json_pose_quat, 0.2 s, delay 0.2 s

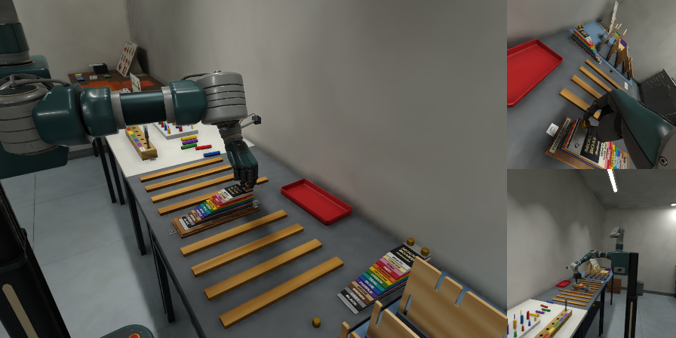R 543 -98 99, 0 -1 -100, -2 -100 1, 0, tips 5 37 125, 25 55 126, 6 45 75, -10 41 66, -21 40 60. Base. Camera 119 -808 598, 47 74 -47, 85 -53 0
{"arm": {"position": [0.543, -0.098, 0.099], "rotation": [0.005, 1.000, -0.009, -0.002], "gripper": 0.000, "thumb": [0.005, 0.037, 0.125], "index": [0.025, 0.055, 0.126], "middle": [0.006, 0.045, 0.075], "ring": [-0.010, 0.041, 0.066], "little": [-0.021, 0.040, 0.060]}, "base": [0.000, 0.000, 0.000]}

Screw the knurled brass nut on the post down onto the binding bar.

{"arm": {"position": [0.543, -0.098, 0.098], "thumb": [0.015, 0.039, 0.123], "index": [0.018, 0.052, 0.124], "middle": [0.006, 0.045, 0.074], "ring": [-0.010, 0.041, 0.065]}}
